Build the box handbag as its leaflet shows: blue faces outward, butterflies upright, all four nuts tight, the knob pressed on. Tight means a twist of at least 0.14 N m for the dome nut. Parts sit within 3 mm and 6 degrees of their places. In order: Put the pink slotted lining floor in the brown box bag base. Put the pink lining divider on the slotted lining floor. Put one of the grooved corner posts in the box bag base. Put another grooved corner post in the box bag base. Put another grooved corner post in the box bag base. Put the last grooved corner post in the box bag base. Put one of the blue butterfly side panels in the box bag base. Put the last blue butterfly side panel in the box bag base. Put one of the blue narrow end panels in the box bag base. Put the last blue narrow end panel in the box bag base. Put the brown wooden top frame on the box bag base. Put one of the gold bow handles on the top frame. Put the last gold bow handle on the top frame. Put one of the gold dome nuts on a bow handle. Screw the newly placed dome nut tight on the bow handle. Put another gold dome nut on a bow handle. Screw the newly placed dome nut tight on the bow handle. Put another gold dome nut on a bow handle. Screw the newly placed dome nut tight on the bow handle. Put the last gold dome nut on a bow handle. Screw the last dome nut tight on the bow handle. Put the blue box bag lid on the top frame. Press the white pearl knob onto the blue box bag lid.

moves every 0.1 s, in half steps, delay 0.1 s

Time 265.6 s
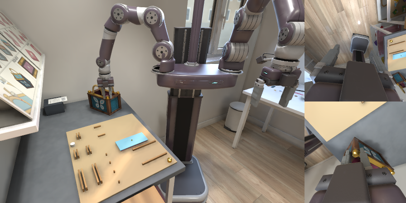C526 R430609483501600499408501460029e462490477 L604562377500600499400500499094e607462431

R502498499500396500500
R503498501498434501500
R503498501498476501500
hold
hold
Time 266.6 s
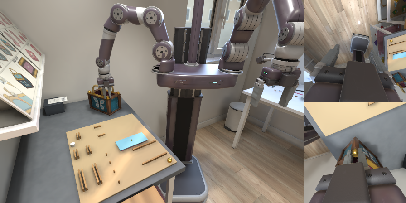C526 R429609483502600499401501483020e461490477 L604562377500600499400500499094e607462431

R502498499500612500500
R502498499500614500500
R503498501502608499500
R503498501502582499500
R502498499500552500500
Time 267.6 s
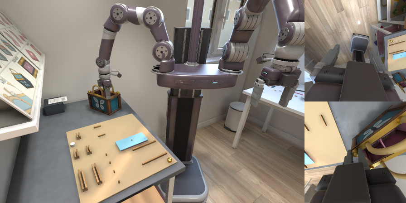C526 R430609483501600499460501592020e461490478 L604562377500600499400500499094e607462431

R503498501500594500500
R503498501502608499500
R501498502502612499500
R501498502500614500500
R501498502500608500500
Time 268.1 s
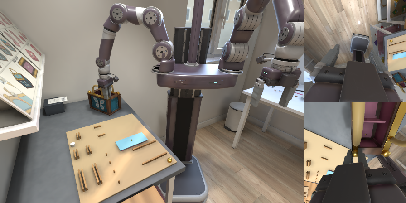C526 R430609483501600499553500585020e461490478 L604562377500600499400500499094e607462431

R501498502500582500500
R501498502500554500500
R501498502500540500500
R501498502500536500500
R501498502501536502500
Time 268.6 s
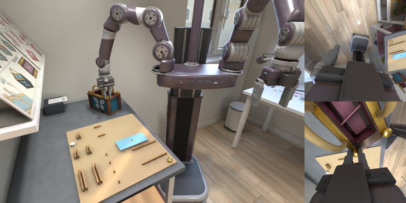C526 R430609483501600499589500545020e460490478 L604562377500600499400500499094e607462431

R501498502501542502500
R501498502500568500500e506502498 Le502500499
R501498502500596500500
R501496502500610500500
R501496502500612500500
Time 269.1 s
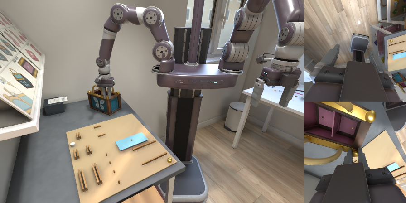C526 R429609483500600499597499476020e461490478 L604562377500600499400500499094e607462431

R501496502502612499500
R501496502502612499500
R503498501500612500500
R503498501501598502509
R504496502500520500500
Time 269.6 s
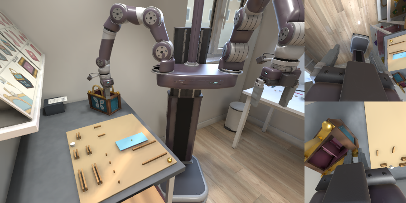C526 R429609483500600499532499405029e461490477 L604562377500600499400500499094e607462431

R503496501500436500500
R503498501500396500500
R503500501500388500500
R503500501500388500500
R500498500498388501500
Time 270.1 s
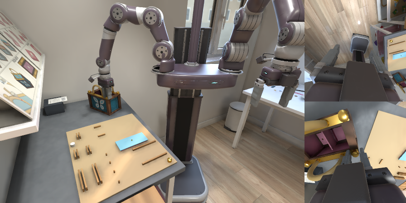C526 R429609483501600500591499459029e461490477 L604562377500600499400500499094e607462431

R501498502498388501500
R503498501500386500500
R503498501500388500500
R503498501500388500500
R503498501498388501500
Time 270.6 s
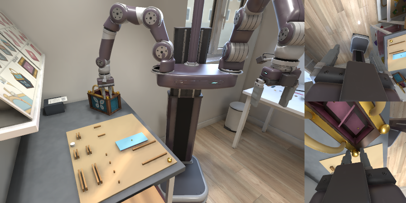C526 R429609483501600499581500559029e461490478 L604562377500600499400500499094e607462431

R503498501498388501500
R501498502500388500500e506504498 Le502500499
R501498502500388500500
R503498501500388500500
R503498501500388500500
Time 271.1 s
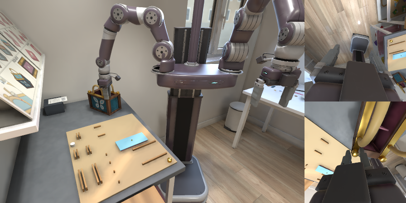C526 R429609483501600499491501600029e461490477 L604562377500600499400500499094e607462431

R503498501500388500500
R502498499498390501500
R500498500498388501500
R501498502501388502500
R503498501501388502500
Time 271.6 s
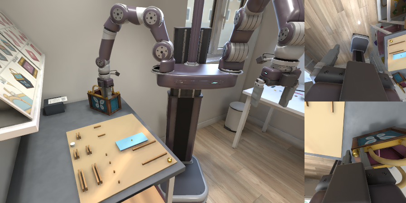C526 R429609483501600500409501542029e461490477 L604562377500600499400500499094e607462431

R503498501500388500500
R503498501500388500500
R503498501500388500500
R503498501498388501500
R503498501498396501500
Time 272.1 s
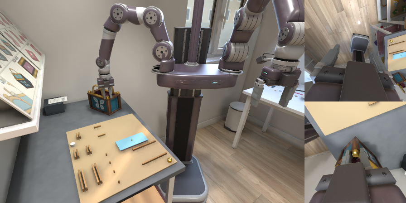C526 R429609483501600500418500443029e461490477 L604562377500600499400500499094e607462431

R501498502500434500500
R501498502500476500500
R503498501500496500500
R503498501
hold
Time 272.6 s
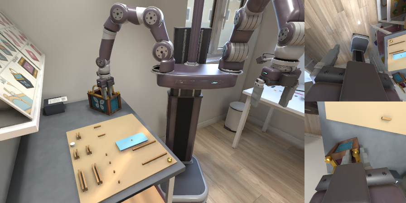C526 R429609483501600500438500421029e461490477 L604562377500600499400500499094e607462431

R502498499500508500489
R503498501500546500500
R503498501500588500500
R501498502501608502500
R501498502501612502500
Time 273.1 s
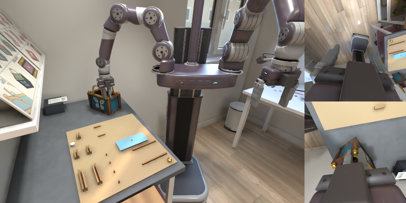C526 R429609483501600500407500464020e461490477 L604562377500600499400500499094e607462431

R503498501500612500497
R503498501500612500500
R503498501500612500500e506504498 Le502500499
R503498501500608500500
R503498501500582500500
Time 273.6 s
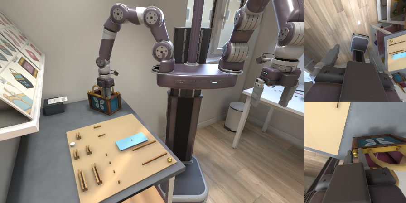C526 R429609483500600500421500562020e462490477 L604562377500600499400500499094e607461431

R503498501500554500500
R503498501500540500500
R503498501500536500500
R503498501500536500500
R503498501500542500500
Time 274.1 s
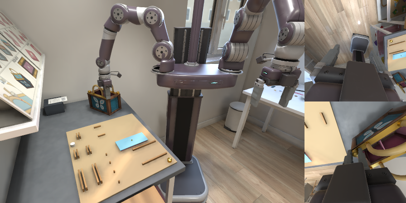C526 R429609483501600500453500588020e462490477 L604562377500600499400500499094e607461431

R503498501500568500500
R503498501500596500500
R503498501500608500500
R503498501500612500500
R503498501500612500500
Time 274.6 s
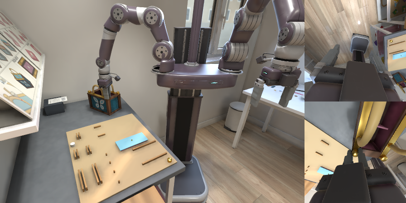C526 R429609483501600500535500594020e461490477 L604562377500600499400500499094e607461431

R503498501500612500500
R503498501500612500500
R503498501500612500500
R503498501500612500500
R503498501500612500500
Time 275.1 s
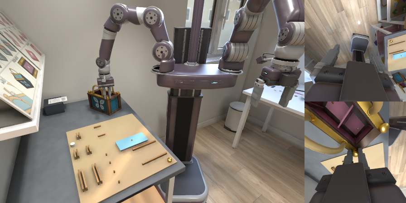C526 R429610483501600500598499517020e461490477 L604562377500600499400500499094e607461431

R503498501500614500500
R503498501500608500500
R503498501500582500500
R503498501500554500500
R503498501500540500500
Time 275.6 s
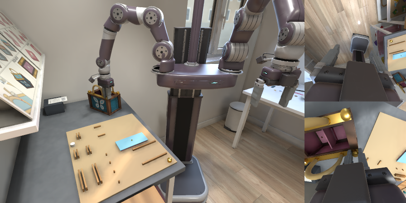C526 R429610483500600499579499439020e461490477 L604562377500600499400500499094e607461431

R503498501500536500500
R503498501500536500500
R503500501500542500500
R503500501500568500500
R503500501500580500509
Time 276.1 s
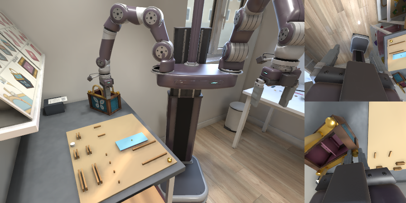C526 R429610483500600499545499411020e461490477 L604562377500600499400500499094e607461431

R503500501500516500500
R503500501500436500500
R501498502500396500500
R501496502500388500500
R500496500500388500500
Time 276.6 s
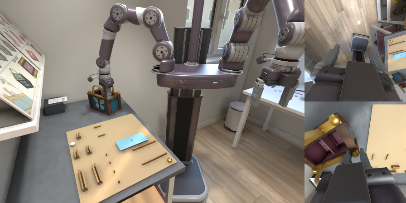C526 R430610483501600500581499441029e461490477 L604562377500600499400500499094e607461431

R502498499498388501500e506504498 Le502500499
R503498501498388501500
R503498501500388500500
R501498502500388500500
R501498502500388500500
